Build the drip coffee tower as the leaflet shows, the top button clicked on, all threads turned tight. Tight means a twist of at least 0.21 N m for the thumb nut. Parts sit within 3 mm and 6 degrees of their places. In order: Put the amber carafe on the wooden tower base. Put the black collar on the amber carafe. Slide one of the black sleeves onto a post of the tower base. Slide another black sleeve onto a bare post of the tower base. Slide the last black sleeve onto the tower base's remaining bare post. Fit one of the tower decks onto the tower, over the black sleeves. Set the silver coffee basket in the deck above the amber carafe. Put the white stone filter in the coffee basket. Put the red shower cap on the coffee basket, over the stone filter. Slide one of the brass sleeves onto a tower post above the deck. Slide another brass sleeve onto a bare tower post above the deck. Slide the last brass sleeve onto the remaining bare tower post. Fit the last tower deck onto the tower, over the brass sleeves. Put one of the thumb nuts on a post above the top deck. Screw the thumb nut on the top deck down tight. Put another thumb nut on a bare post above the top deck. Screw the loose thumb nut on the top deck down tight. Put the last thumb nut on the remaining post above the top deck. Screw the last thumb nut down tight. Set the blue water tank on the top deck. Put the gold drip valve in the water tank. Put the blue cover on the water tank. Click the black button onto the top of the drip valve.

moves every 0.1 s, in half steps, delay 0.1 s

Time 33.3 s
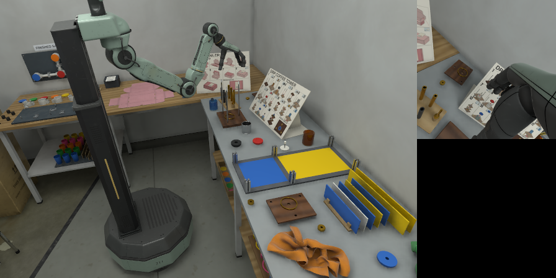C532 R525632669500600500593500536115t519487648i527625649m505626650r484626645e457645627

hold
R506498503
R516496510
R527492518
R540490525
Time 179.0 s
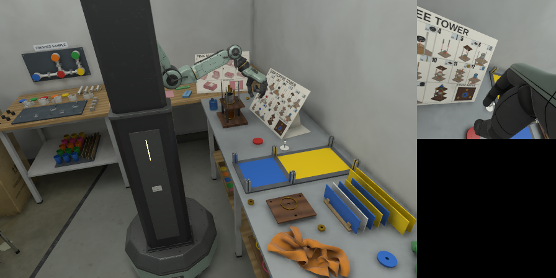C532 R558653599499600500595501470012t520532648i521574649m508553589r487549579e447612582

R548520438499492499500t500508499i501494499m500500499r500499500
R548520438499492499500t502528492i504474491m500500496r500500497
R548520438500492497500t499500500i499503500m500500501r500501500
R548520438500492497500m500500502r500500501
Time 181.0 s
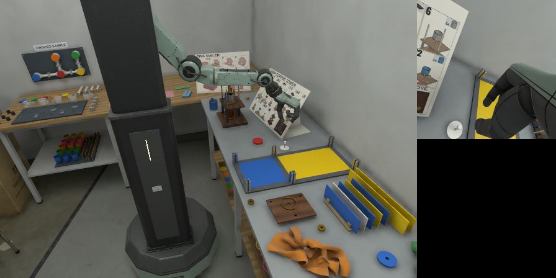C532 R588670561500600500599500487015t519532648i520579650m508553590r487548580e473597566

R500528500e499532501
R499542499e500542500
R500550500e501540499
R500550500e503540500
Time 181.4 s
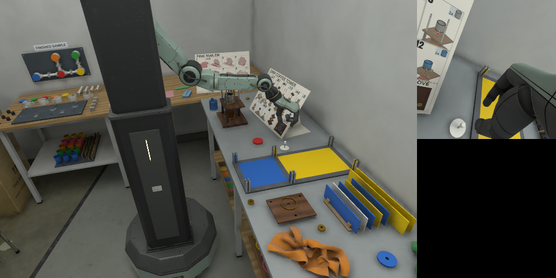C532 R588679561500600500599500487015t519532648i520579650m508553590r487548580e473605566

R500544500e500540500
R500540500e500540500
R500538500e499542501
R500538500e499544501
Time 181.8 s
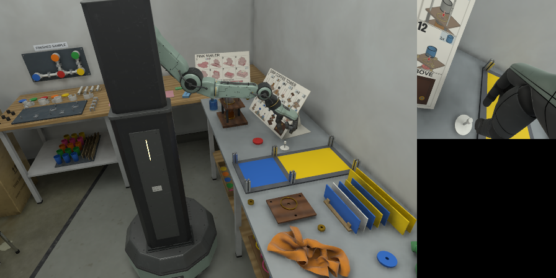C532 R588688561500600500599500487015t519532648i520579650m508553590r487548580e473614566

R500542500e499544501
R500540500e499544501
R500530500e497546500
R500516500e497530500
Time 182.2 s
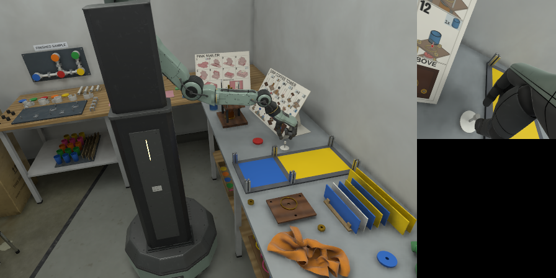C532 R588696561500600500599500487015t519532648i520579650m508553590r487548580e473624566

Re497508500
hold
hold
hold
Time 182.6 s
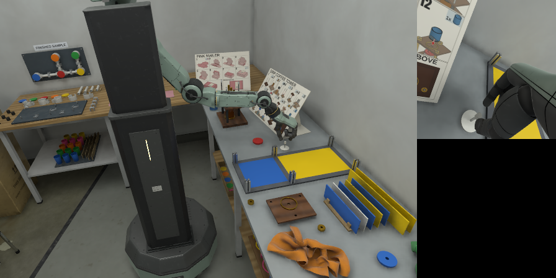C532 R588697561500600500599500487015t519532648i520579650m508553590r487548580e473625566

R500502500
R497510500
R497518500t500501500i500499500
R497520500t500504500i500496500
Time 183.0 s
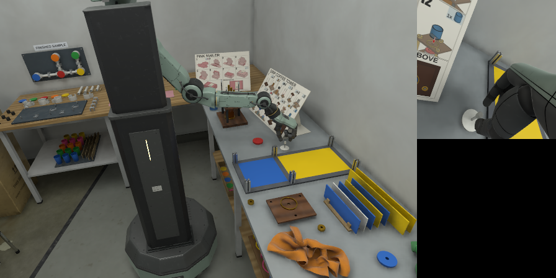C532 R588699561500600500599500487015t519532648i520579650m508553590r487548580e473625566

R500516500
R500510500t500504500i500496500
Rt500503500i500495500
Rt500503500
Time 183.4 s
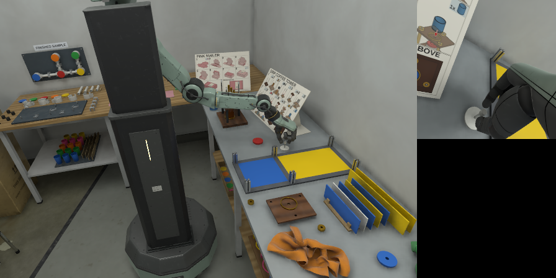C532 R588701561500600500599500487008t519537648i521574650m508553590r487548580e473625566

Rt500503500i500495500
Rt500503500i500495500
Rt500503500i500495500
Rt500503500i501495500
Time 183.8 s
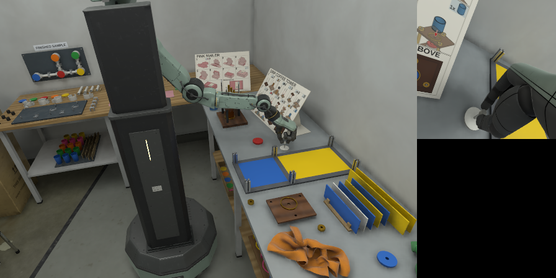C532 R588701561500600500599500487002t519540648i521569651m508553590r487548580e473625566

Rt500501500i500498499
Rt501505498i501494497m500500498r500500498
Rt501510497i502489496m500500496r500500496
R499498501t501512496i502488496
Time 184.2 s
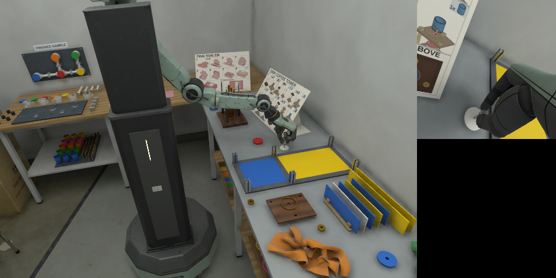C532 R588701561500600500599500487000t519541648i522567650m508553588r487548578e473625566

R499484501m500500496r500500496
R496468504500498500500m500500496r500500497
R484462518500496500500t502511497m500500496r500500497
R470462538500494500500m500500496r500501497
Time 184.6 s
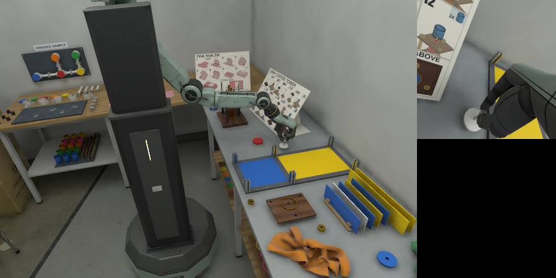C532 R586696563500600500599500489000t519541648i522567650m508553583r487548573e470627567

R458460557499490501500
R448456569499488501500m500500496r500501497
R442452575500488500500
R442450578501486501500m500500497r500501497
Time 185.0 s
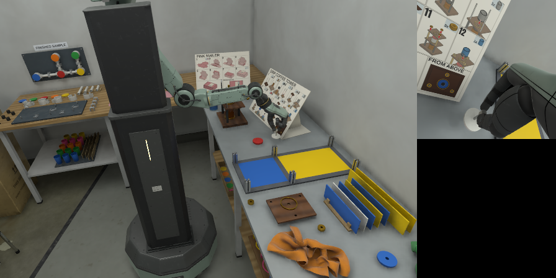C532 R575686577501600499600499497000t519541648i522567650m508553578r487550570e458634572

R442450578501486501500m500501498
R442450578501486501500
R442452578501486501500t503511497m500501499r500502499
R442450578500486503500
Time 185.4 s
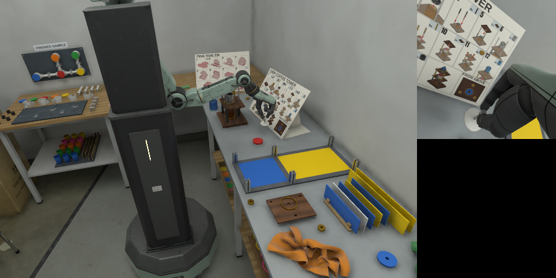C532 R563675594501600500600499507000t519541648i522567650m508554576r487551568e449639576

R441450576500488503500
R444450576501488501500
R442452578501486501500
R442452578500486503500
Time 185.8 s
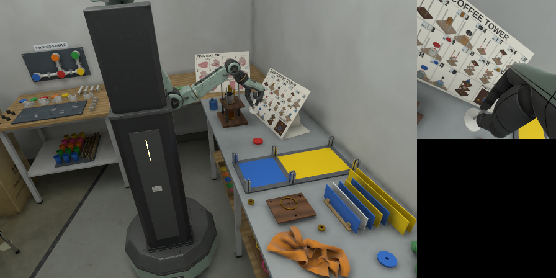C532 R550664610501600500599499517000t520541648i522567650m508554576r487552567e443641580

R441452579500486503500
R442452581501486501500
R441456579501486501500
R441458579501486501500
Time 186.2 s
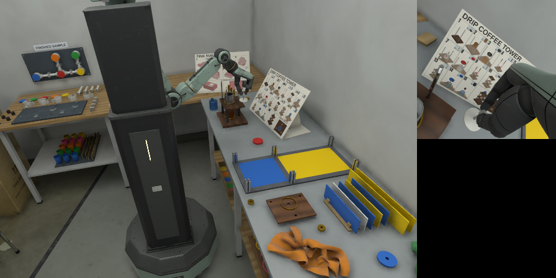C532 R537654627501600500596499526000t520541648i522567650m508554576r487552567e441641585

R441462582501486501500
R442466581500486503500
R449480571500488503500
R458492557501490501500
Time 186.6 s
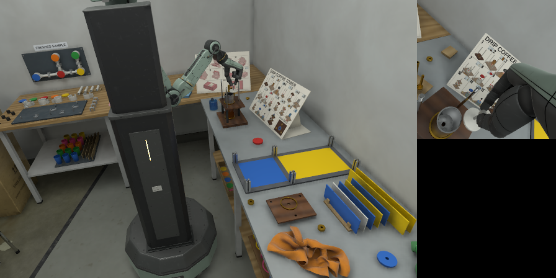C532 R524647644501600500593500536000t520541648i522567650m508554576r487552567e439640591

R475510534501494501500
R487520516
R496522504
R500518503
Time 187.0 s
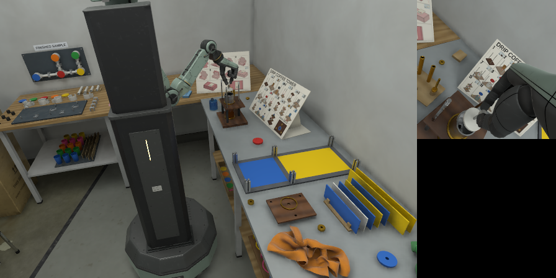C532 R520650649500600500592500538000t520541648i522567650m508554576r487552567e437641591

R501510501
R500504500
hold
hold
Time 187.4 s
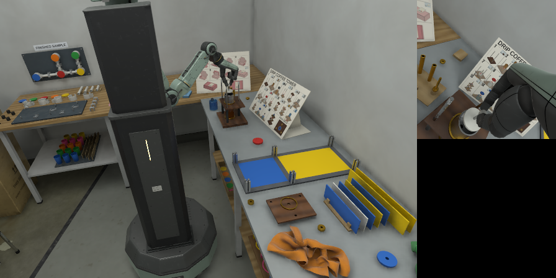C532 R520652649500600500592500538000t520541648i522567650m508554576r487552567e436641590

R499506499501498499500
R497514497
R497516497
R500510500
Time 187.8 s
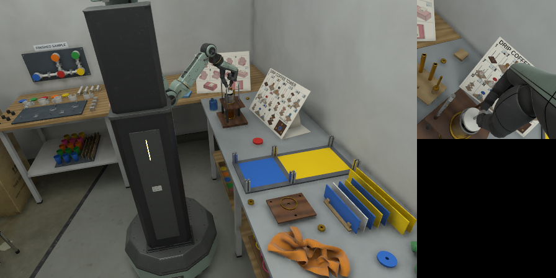C532 R520654649501600501592499539000t520541648i522567650m508554576r487552567e434642589

R500510500
R500510500499500499500
R500508500
R500508500
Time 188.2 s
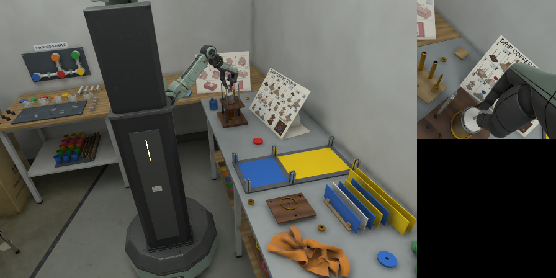C532 R520656649501600500592499539000t520541648i522567650m508554576r487552567e433642589

hold
hold
hold
R500514500
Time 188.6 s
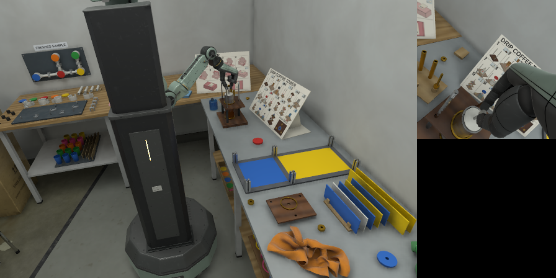C532 R520657649501600500592499539000t520541648i522567650m508554576r487552567e433642588

R500528500
R500534500
R500534500
R500526500
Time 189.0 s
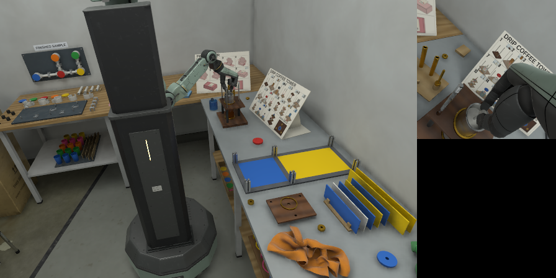C532 R520664649501600500592499539000t520541648i522567650m508554576r487552567e431643587

R500518500
R500508500
R499502499
hold
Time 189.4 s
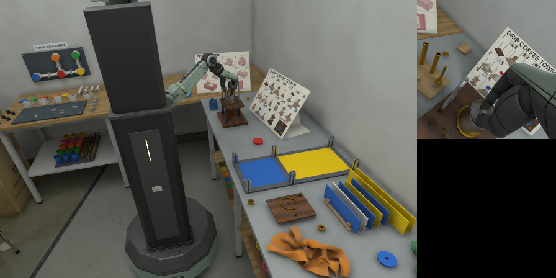C532 R520666649501600500592499539000t520541648i522567650m508554576r487552567e430643586

hold
Rt502509498i501492498
Rt500503499i500497499
Rt500499500i500500499
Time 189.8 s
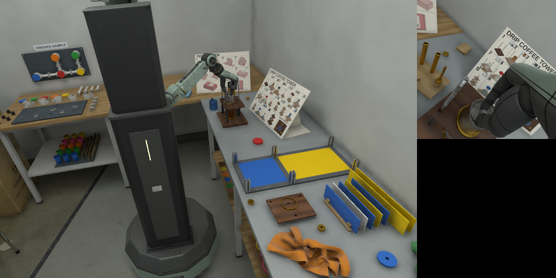C532 R520666649501600500592499539000t520541648i522567650m508554576r487552567e430644586

Ri500500499
Rt500499500i500501500
Ri500501500
hold
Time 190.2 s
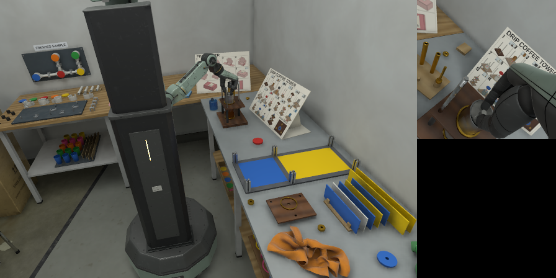C532 R520666649501600500592499539003t519539648i522569650m508554576r487552567e430644586

hold
R500496500i499502500m500500502r500499502
R500482500i499504500m500498505r500497507
R500464500m500499504r500497507
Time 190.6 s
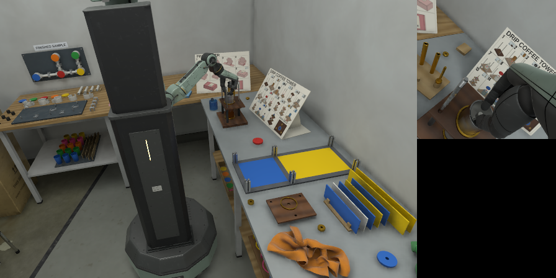C532 R520665649501600500592499539003t519539648i521570650m508554578r487551570e430643586

R500444500m500498506r500498508
R499430499t500498501i499504501m500500503r500499505
R497434492500502500500t500494500i499507500m500498505r500500504
R494450477500506500500t500491500i499509500m500499504
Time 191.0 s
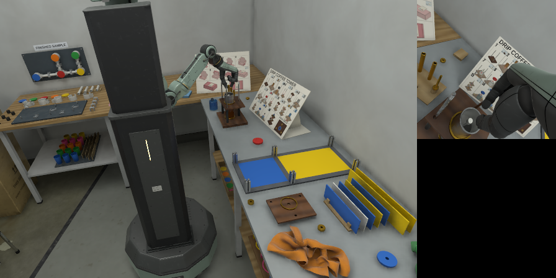C532 R520651648502600501592498538007t519537649i521575650m508552584r487548578e435642589

R490476453499510501500t500489500i499510500m500499504r500500502
R484500431500514503500t500489500i499511500m500500503
R481518414501520501500t500489500i499511500m500501502
R483530404500524500500t500488500i499511500m500501502
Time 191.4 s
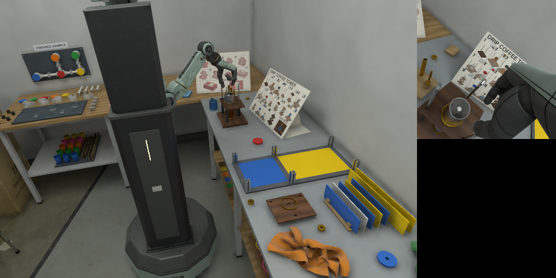C532 R517650634501600501596499528027t519524648i520589650m508551588r487548580e430644584

R491540404499526501500t500488500i500511500
R501546405499528501500t500490500i500509500
R513556411497530500500
R523562418497528500500
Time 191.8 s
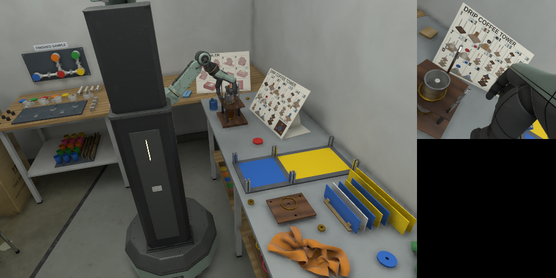C532 R517660613501600501600499507045t519512649i519600650m508552590r487548580e419646575

R537566426497528500500
R547568433499528499500
R554570441499524499500
R561570445499522499500
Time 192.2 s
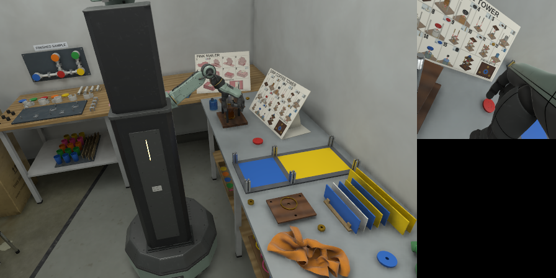C532 R526675598500600501599500488047t519511649i519601650m508552590r487548580e418646574

R566568450499522499500
R569568453499520499500
R571566455499518499500
R572564456499518499500
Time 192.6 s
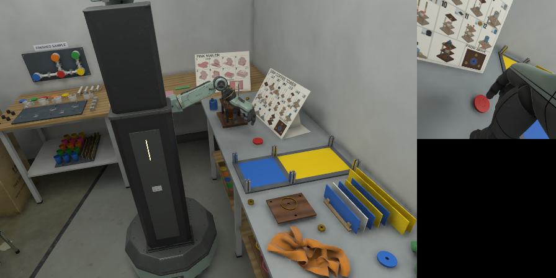C532 R541689587499600500596501473047t519511649i519601650m508552590r487548580e427645575

R569558462499516499500
R561550467499512499500
R541540479500508497500
R523532489500504497500
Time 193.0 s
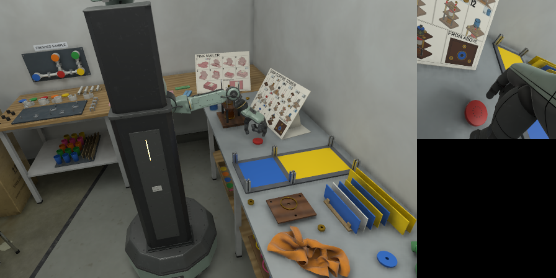C532 R553701580499600500593501463047t519511649i519601650m508552590r487548580e438642575

R510524496499502499500
R503518500
hold
R501502501
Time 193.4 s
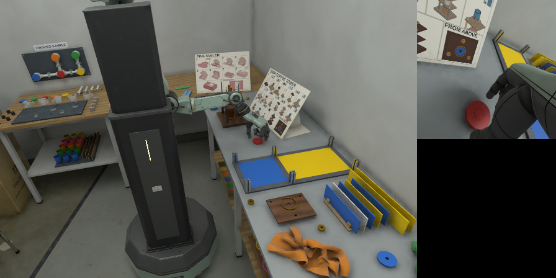C532 R554705579500600500593500463047t519511649i519601650m508552590r487548580e440642575

hold
hold
R500500500
R500504500
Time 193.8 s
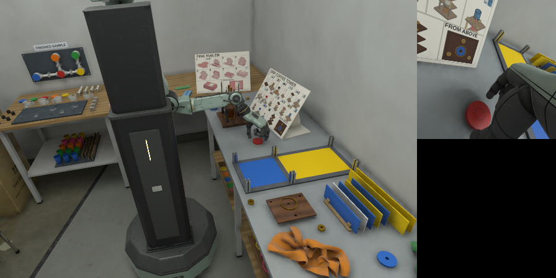C532 R554705579500600500593500463047t519511649i519601650m508552590r487548580e440642575

R500508500
R500510500
R500510500
R500508500
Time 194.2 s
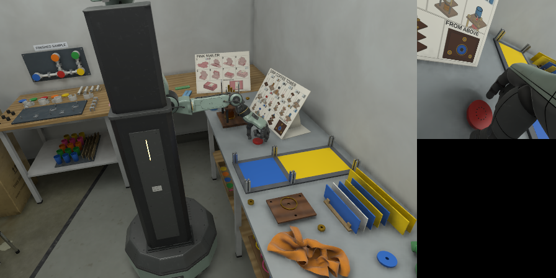C532 R554707579500600500593500463047t519511649i519601650m508552590r487548580e440642575

R500508500
R500506500501500499500
R500504500
R500504500
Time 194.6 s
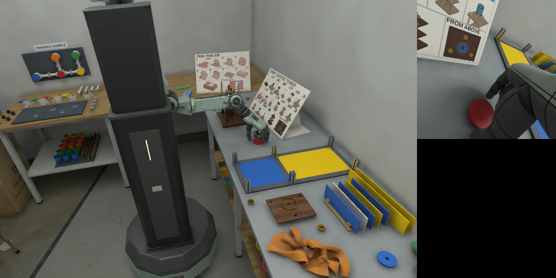C532 R555708579500600500593500463047t519511649i519601650m508552590r487548580e440642575

R500506500
R500506500
R499506501
R500504500
